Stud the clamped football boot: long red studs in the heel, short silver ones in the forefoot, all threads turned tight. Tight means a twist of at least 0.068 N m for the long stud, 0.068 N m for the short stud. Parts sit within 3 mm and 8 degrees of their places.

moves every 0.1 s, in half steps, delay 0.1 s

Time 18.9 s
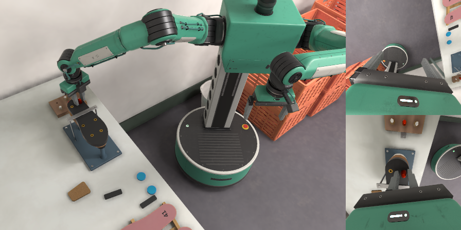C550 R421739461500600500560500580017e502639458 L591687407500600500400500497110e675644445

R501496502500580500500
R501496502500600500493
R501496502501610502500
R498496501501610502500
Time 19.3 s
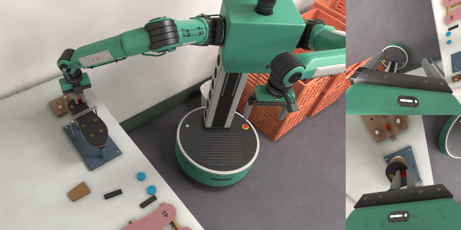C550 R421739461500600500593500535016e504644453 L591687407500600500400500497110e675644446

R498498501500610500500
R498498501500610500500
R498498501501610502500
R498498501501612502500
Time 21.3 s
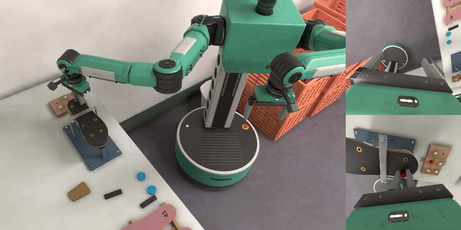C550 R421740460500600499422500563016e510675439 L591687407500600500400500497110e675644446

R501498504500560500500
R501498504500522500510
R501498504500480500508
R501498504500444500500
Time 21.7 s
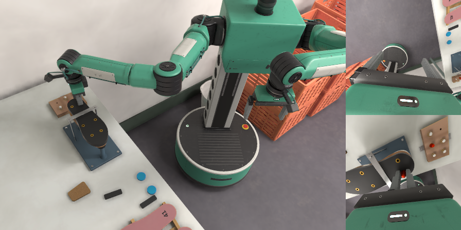C550 R421740460500600500458500591019e510676439 L591687407500600500400500497110e675644446

R501496502500416500500
R503496500501398502500
R504496502501392502500
R502496503500390500500e498482504
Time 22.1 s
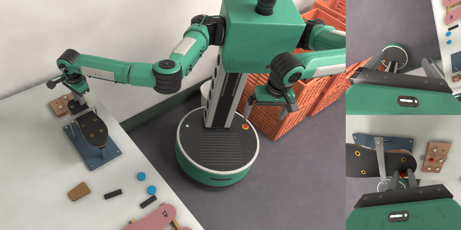C550 R421740460500600500415500553024e510675439 L591687407501600500400501497110e675644446

R501498502500390500500
R502498503500390500500
R502496503500390500500
R501496502500388500500
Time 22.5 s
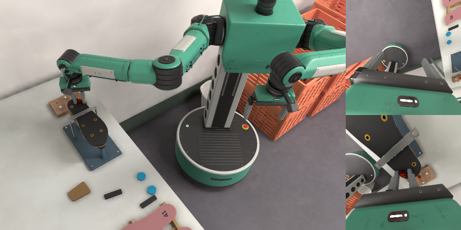C550 R421740460500600500404500472024e510670440 L591687407500600500400500497110e675644446

R501496502500390500500
R502496503498390501500e496474508
R502498503498390501500
R502496503500390500500
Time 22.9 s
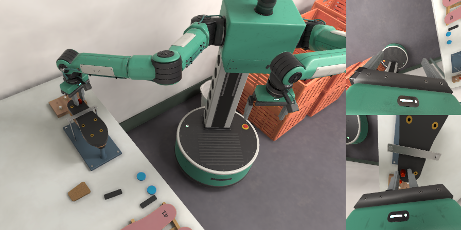C550 R421739460500600500457500410024e509665442 L591687407501600500400500497110e675644446

R501496502500390500500
R501498502498390501500
R502498503498390501500
R502496503500392500500
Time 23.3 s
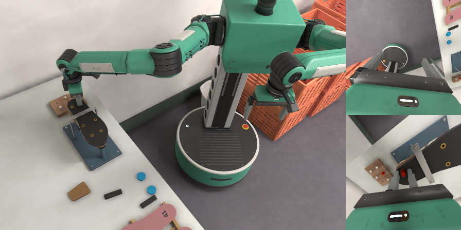C550 R421739460500600500538500408024e508660444 L591687407501600500400500497110e675644446

R501496502500390500500
R501496502498388501500
R502496503498390501500
R502496503500392500500e487464523
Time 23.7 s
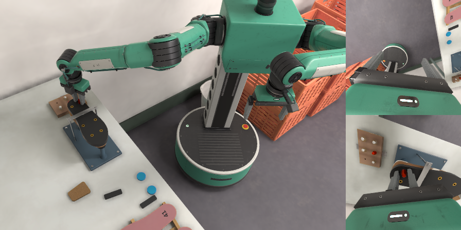C550 R421739460500600500594500467024e507653447 L591687407501600500400500497110e675644446

R501496502500390500500
R501496502500390500500
R502498503500396500500
R504498502500408500500
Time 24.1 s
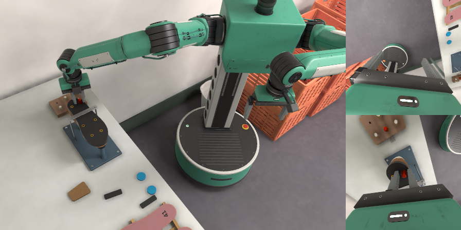C550 R421739461500600500588500547024e504644453 L591687407501600500400500497110e676644445

R502496503500444500500
R501496502500480500500
hold
hold
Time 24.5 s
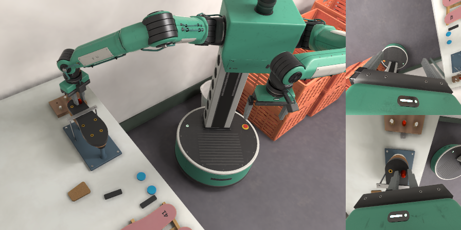C550 R421739461500600500559500581024e502640457 L591687407500600500400500497110e676644445

R502498503498526501486
R502496503498556501500
R502496503500582500500
R501496502500600500500
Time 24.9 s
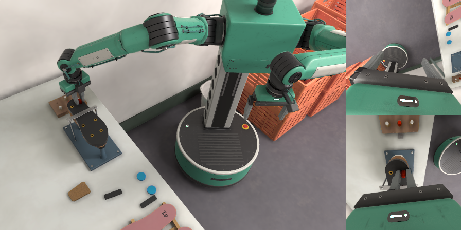C550 R421739461500600500574500567016e503641455 L591687407501600500400500497110e676644445

R501498502500608500500
R500498500500610500493
R500498500501610502500
R498498501501610502500
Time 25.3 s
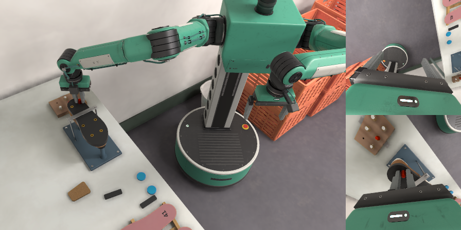C550 R421739461501600500600499494016e506649450 L591687407500600500400500497110e675644445

R498498501500610500500
R498498501501610502500
R497498500501610502500
R496498501500610503500
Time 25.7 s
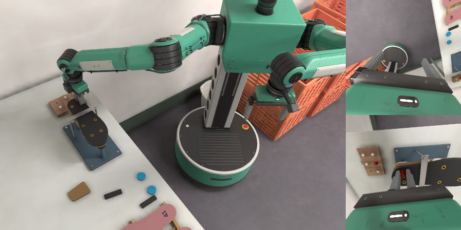C550 R422739461501600500563500422016e508657445 L591687407500600500400500497110e675644446

R497498502500610503500
R497498502501610502500
R495498504501610502500
R495498504501610502500
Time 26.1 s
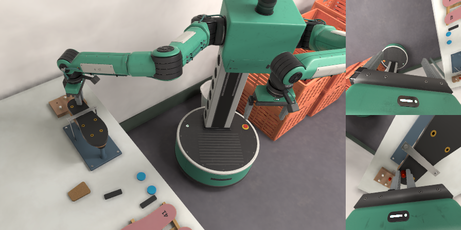C550 R422739460501600500484500401016e509663442 L591687407500600500400500497110e675644445

R497498505502610503500
R497498505502610503500
R497498505501610502500
R498498507501610502500
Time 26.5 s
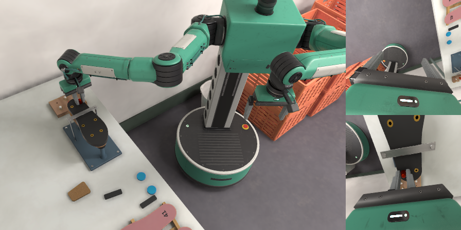C550 R422739460501600500416500446016e510669441 L591687407500600500400500497110e675644446

R498498507501610502500
R499498506500610500500
R499498506500610500500
R501498507502610499500
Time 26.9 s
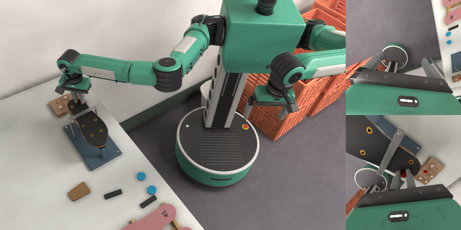C550 R421739460500600499403500526016e510673440 L591687407500600500400500497110e675644445

R501498507502604499500
R502498506500592500500
R502498506500560500500
R502498506502522499510
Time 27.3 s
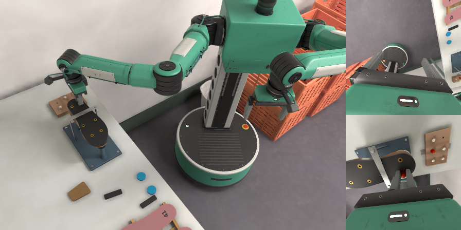C550 R421739460500600499449500586016e510676439 L591687407501600500400500497110e675644445

R502498506502480499508
R502498503500444500500
R503498500498416501500
R503496500500398500500
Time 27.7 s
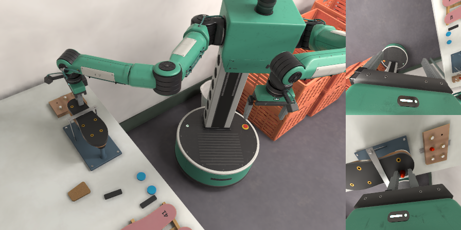C550 R421740461500600500441500580026e510676439 L591687407500600499400500497110e675644445

R502496503500390500500
R502498503500390500500
R501498502501390502500
R501496502500390503500e498482504
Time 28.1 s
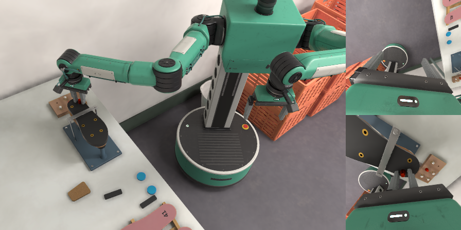C550 R421740461501600500401501513024e510673440 L591687407500600500400500497110e675644445

R502496503500390500500
R502496503500392500500
R501496502500390500500
R501498502500390500500
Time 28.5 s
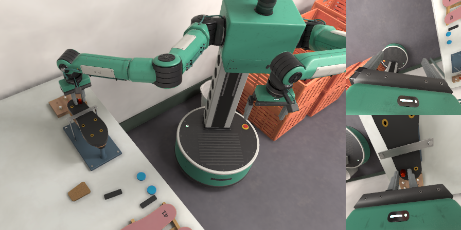C550 R421739460500600500424500435024e510669441 L591687407500600500400500497110e676644446

R502498503500390500500
R502496503498390501500
R502496503498390501500e496470511
R502498503500390500500
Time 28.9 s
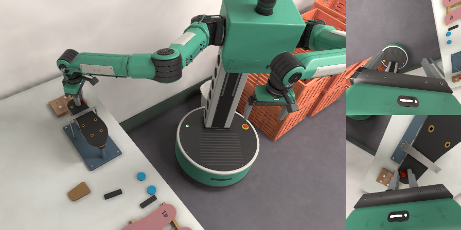C550 R421739460500600500497500400024e509664442 L591687407501600500400500497110e675644446

R501496502500388500500
R501496502500390500500
R502498503500390500500
R502496503498390501500
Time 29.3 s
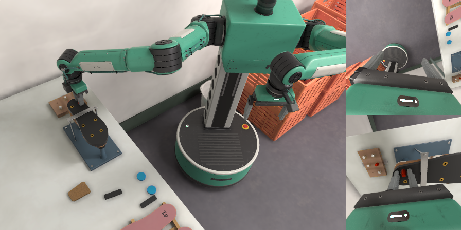C550 R421739460500600500572500431024e508657445 L591687407500600500400500497110e675644446

R502496503498390501500
R501496502500390500500
R501498502500390500500
R501498502500390500500
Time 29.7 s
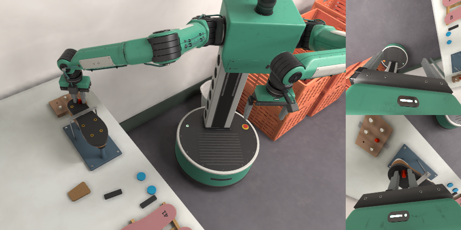C550 R421739461500600500600500507024e506650449 L591687407500600500400500497110e675644446

R504496502500396500500
R501496502500408500500
R501496502500444500500
R501496502500480500500
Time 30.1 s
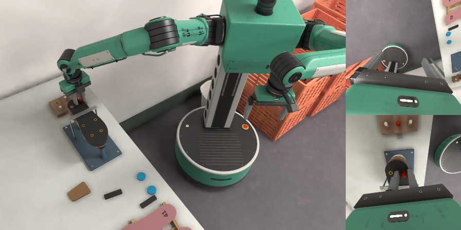C550 R421739461500600500566500575024e503642455 L591687407500600500400500497110e675644446

R504498502
hold
R502498503500506500486
R501498502500526500500
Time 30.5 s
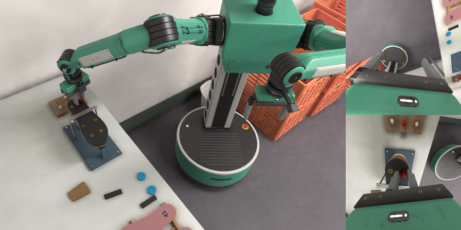C550 R421739461500600500559500581024e503641456 L591687407500600500400500497110e675644446

R501498502500552500500
R501498502498580501500
R501498502500600500500
R501498502500608500500
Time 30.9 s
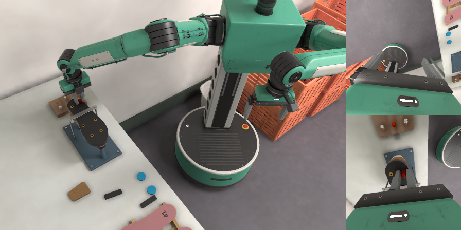C550 R421739461500600500585500553016e504645453 L591687407500600499400500497110e675644446

R501498502501610502500
R500498503501610502500
R500498503501610502500
R498498501501610502500
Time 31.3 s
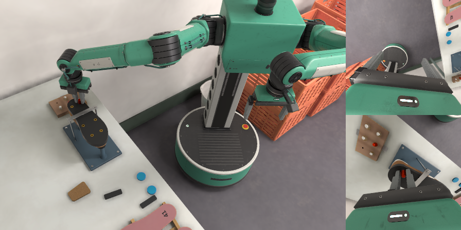C550 R421739461501600500596499474016e507653447 L591687407500600500400500497110e675644446

R498498501500610503500
R498498501500610503500
R497498502501610502500
R497498502501610502500
